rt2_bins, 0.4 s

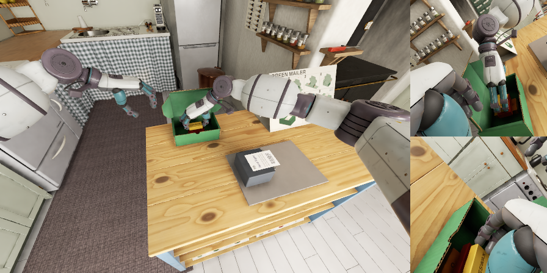R 799 -101 72, 29 3 -96, 0 100 4, 62, tips 23 16 153, 30 100 155, 6 96 153. L 769 108 223, 8 -24 -97, -31 92 -25, 56, tips 22 -20 153, 30 -97 155, 6 -96 154. Base. Head -13 45. Camera 221 -18 573, 69 -16 -71, -22 -97 0

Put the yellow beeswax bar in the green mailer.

0 128 128 128 128 128 128 117 126 113 130 128 139 129 128 130 128 128 128 128 128 128 128 93 128 136 128 129 121 128 128 121 128 128 128 128 128 128
